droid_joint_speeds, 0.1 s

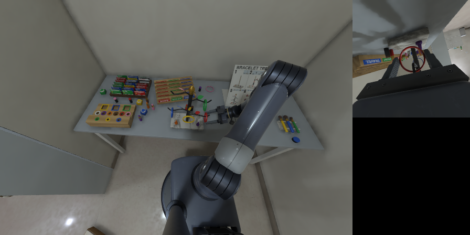R joints 36 59 91 50 77 26, 433 -62 75, 8 86 -51, -100 9 0, 69. Torso joints 510. Base. Camera 11 152 742, 54 -1 -84, -1 -100 0

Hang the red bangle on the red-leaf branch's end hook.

[-0.03, 0.11, -0.02, 0.04, -0.06, -0.06, 0.43, 0.000, 0.000, 0.000, 0.00]
